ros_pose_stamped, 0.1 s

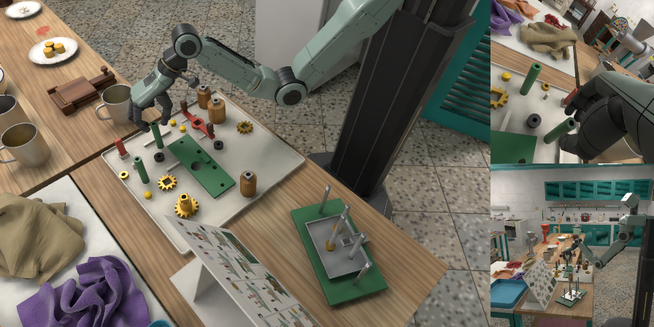R 691 -241 110, 5 0 -100, 97 -25 5, 33, tips 19 30 148, 31 82 150, 8 83 149, -13 49 74. Base. Camera 885 490 823, -36 -50 -79, -81 58 0
pose: {position: {x: 0.6914, y: -0.2413, z: 0.1102}, orientation: {x: 0.789, y: 0.614, z: 0.019, w: 0.014}}
gripper: {position: 0.0331}
thumb: {thumb_x: 0.0191, thumb_y: 0.0304, thumb_z: 0.1482}
index: {index_x: 0.0307, index_y: 0.0825, index_z: 0.1498}
middle: {middle_x: 0.0076, middle_y: 0.0827, middle_z: 0.1493}
ring: {ring_x: -0.0135, ring_y: 0.0494, ring_z: 0.0739}
base: {forward: 0.0000, left: 0.0000, turn_left: 0.000}

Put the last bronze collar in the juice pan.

pose: {position: {x: 0.7014, y: -0.2449, z: 0.1371}, orientation: {x: 0.789, y: 0.614, z: 0.018, w: 0.013}}
gripper: {position: 0.0341}
thumb: {thumb_x: 0.0192, thumb_y: 0.0297, thumb_z: 0.1482}
index: {index_x: 0.0305, index_y: 0.0828, index_z: 0.1498}
middle: {middle_x: 0.0075, middle_y: 0.0838, middle_z: 0.1493}
ring: {ring_x: -0.0135, ring_y: 0.0483, ring_z: 0.0790}
base: {forward: -0.0001, left: 0.0000, turn_left: 0.000}
